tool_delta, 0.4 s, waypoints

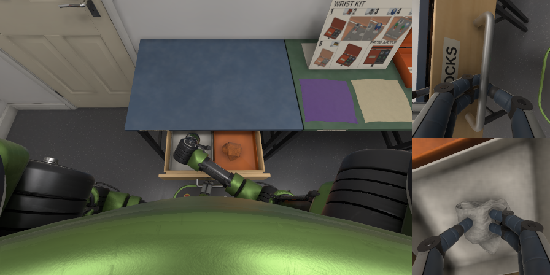R -62 861 262, 0 100 0, -21 0 -98, 25, tips 0 -22 145, 12 21 146, -12 19 145. L 17 869 101, 26 55 79, 1 82 -57, 0, tips 0 5 143, 12 -1 143, -12 2 142. Base. Head 0 69. Camera 895, 0 93 36, 100 0 0

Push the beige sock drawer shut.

R502510496500500500516t500493501i500506501m500513503 L500497498500500500500t500473483i500514492m500514491 B500500500
